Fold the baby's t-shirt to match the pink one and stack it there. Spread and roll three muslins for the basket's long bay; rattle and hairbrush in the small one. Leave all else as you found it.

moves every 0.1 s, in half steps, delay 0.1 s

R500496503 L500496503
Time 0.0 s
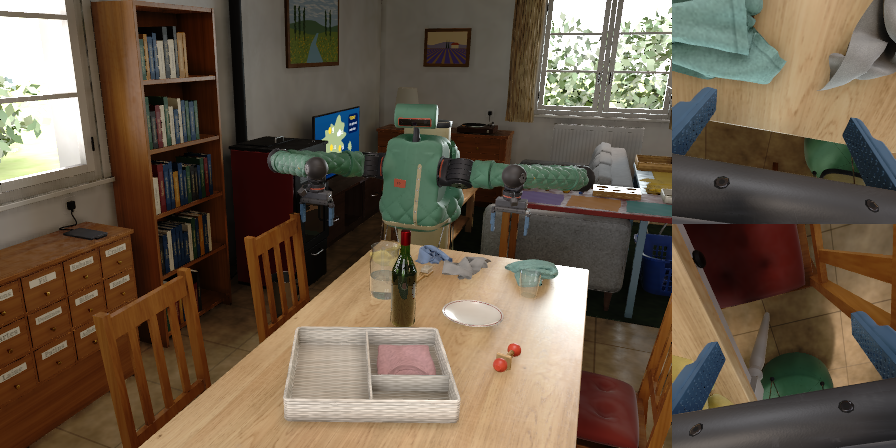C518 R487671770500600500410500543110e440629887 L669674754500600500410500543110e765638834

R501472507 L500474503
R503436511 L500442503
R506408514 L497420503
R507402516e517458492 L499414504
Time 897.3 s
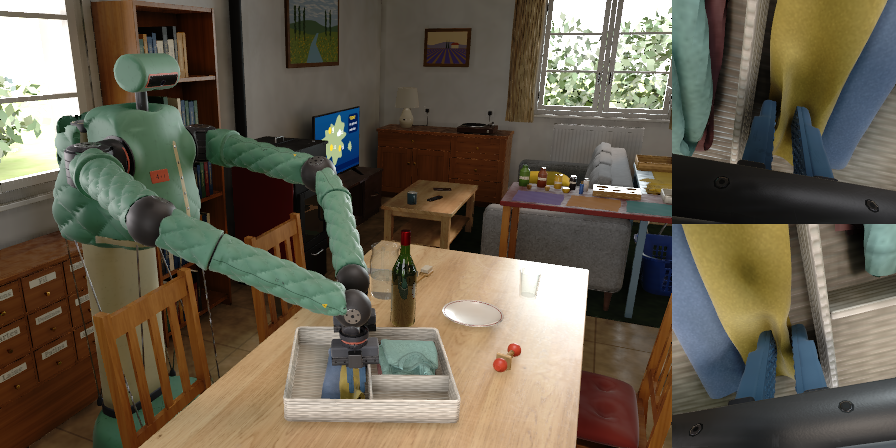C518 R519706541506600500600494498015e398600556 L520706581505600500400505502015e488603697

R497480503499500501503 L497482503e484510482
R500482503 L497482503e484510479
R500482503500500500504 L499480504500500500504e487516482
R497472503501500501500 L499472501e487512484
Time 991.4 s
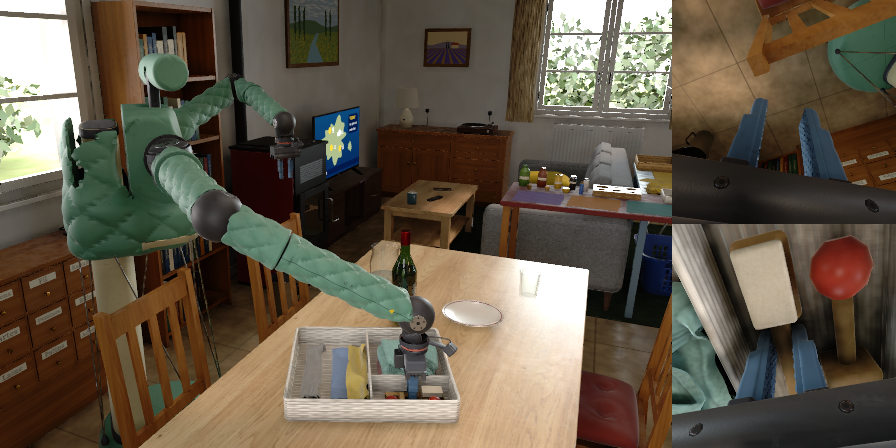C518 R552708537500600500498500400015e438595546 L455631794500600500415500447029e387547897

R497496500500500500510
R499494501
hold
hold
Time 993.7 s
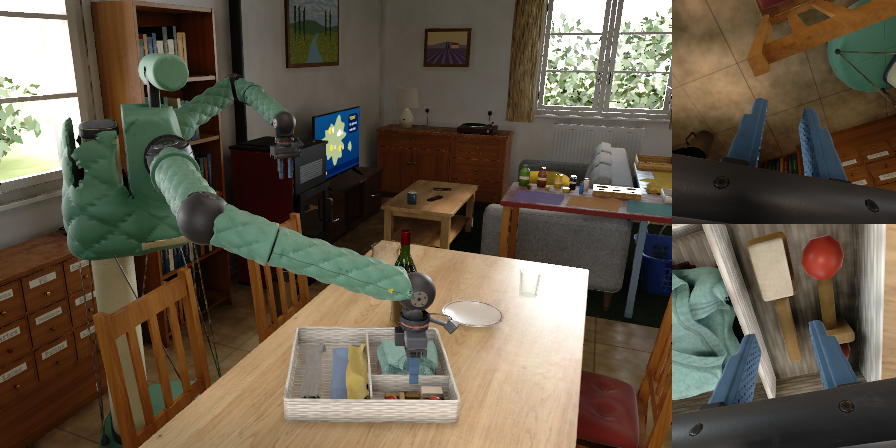C518 R551694537500600500499500400043e431596543 L455631794499600500415500447029e387547897

R456434501e458500483
R456434501500500500513
R456436501
R459440501
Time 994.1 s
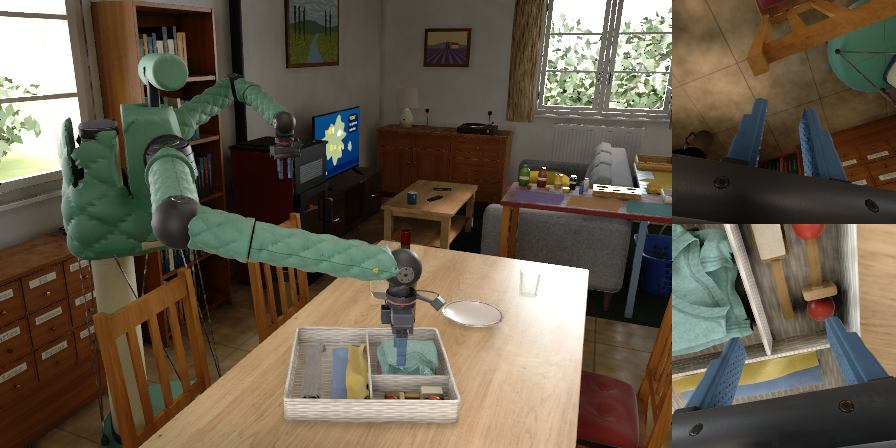C518 R543680538500600500499500400070e419597538 L455630794500600500415500447029e387547897

R473460501
R489482503
hold
hold
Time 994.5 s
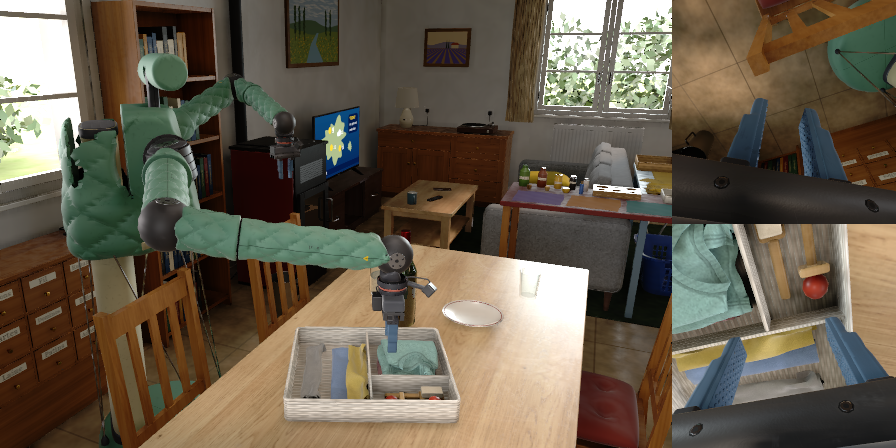C518 R538671538500600500499500400070e412598537 L455631794500600500415500447029e387547897

hold
hold
R492488503
R484480504500500500504
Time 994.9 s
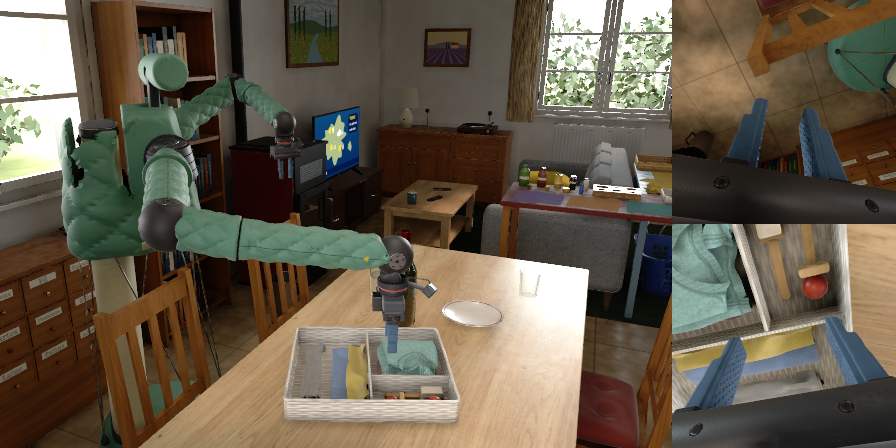C518 R538672538500600500498500400070e412598536 L455631794499600500415500447029e387547897

R472464508
R460450511500500500509e472512494
R449438514
R439432516500500500504
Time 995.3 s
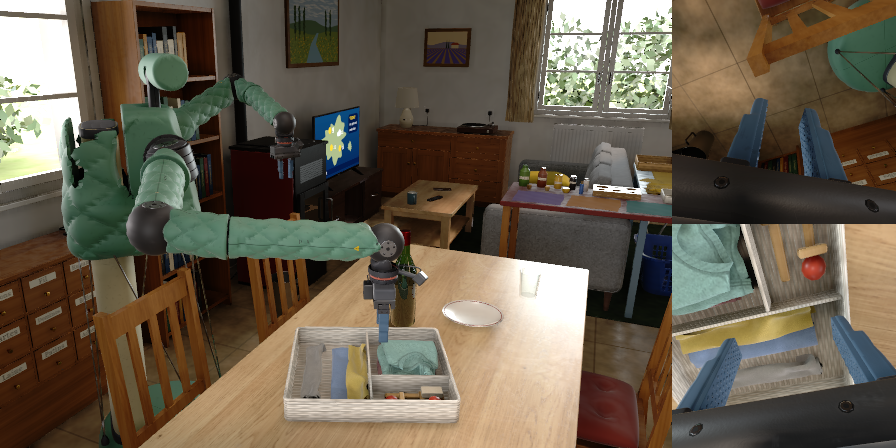C518 R532664539500600500498500400079e406599535 L455631794499600500415500447029e387547897

R434430518
R432432520500500500505
R431434521e451514496
R428438521501500501505e452516497
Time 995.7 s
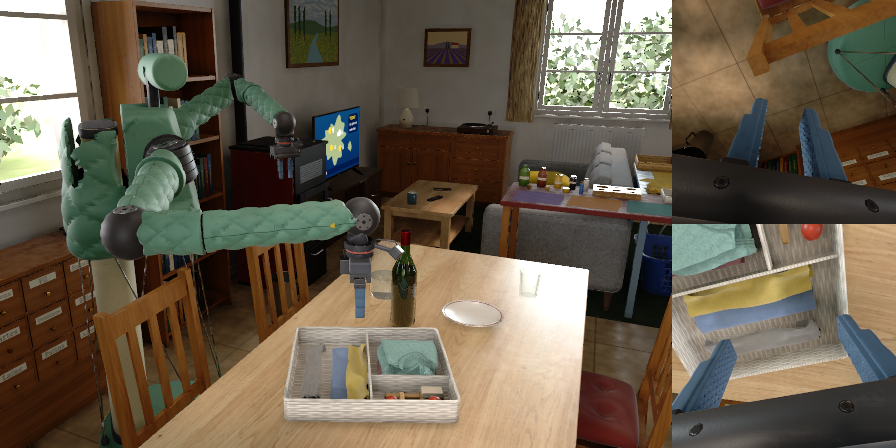C518 R518649543501600499499499400088e393601533 L455631794500600500415500447029e387547897

R426444523e456512499
R424444523501500501504e448510499
R422446524e449508500
R421448525500500500505e448510501
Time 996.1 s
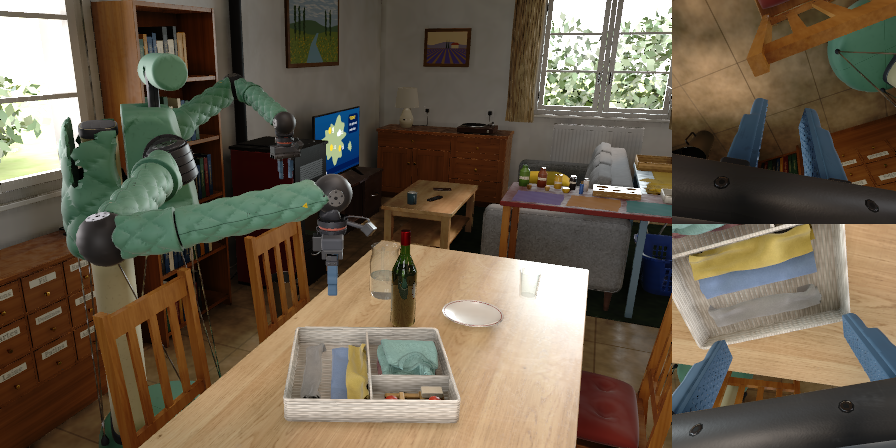C518 R502638548501600500498500400097e380605533 L455631794499600500415500447029e387547897

R421450525e448490501
R418452525501500501504e438452500
R415456525e425418501
R414458527501500501503e421404506
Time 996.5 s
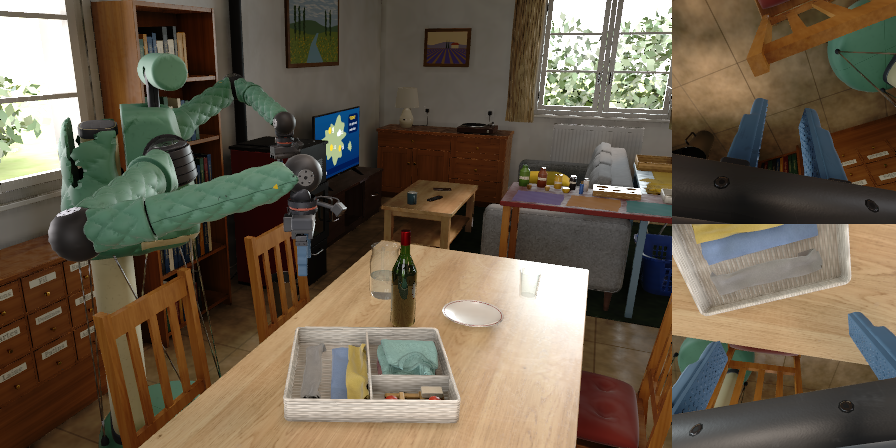C518 R486628553501600500498500400105e366602533 L455631794499600500415500447029e387547897

R421462525e426404511 Le508498494
R435470523e445430513
R455480517
R472488508
